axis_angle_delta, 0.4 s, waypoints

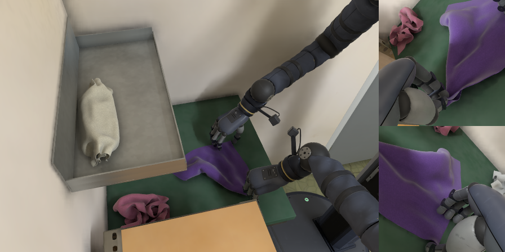R 422 -246 20, 5 1 -100, 99 15 5, 46, tips 15 16 125, 21 78 126, 4 78 125, -13 78 122, -28 80 109. L 410 -45 40, -1 0 -100, -96 28 1, 0, tips 13 -49 120, 17 -59 126, 4 -54 125, -12 -50 122, -28 -52 110. Camera 713 286 818, -18 -62 -76, -96 28 -1

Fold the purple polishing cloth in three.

right position: 0.0 0.0 -0.3; rotation: 0.17 -0.98 -0.05 0.1; thumb: 0.0 0.0 0.0; index: 0.0 0.0 0.0; middle: 0.0 0.0 0.0; ring: 0.0 0.0 0.0; little: 0.0 0.0 0.0
left position: 0.0 0.0 0.0; thumb: 0.6 -2.2 -1.2; index: 0.2 2.1 -0.9; middle: 0.1 0.8 -0.4; ring: 0.0 0.0 0.0; little: 0.0 0.0 0.0
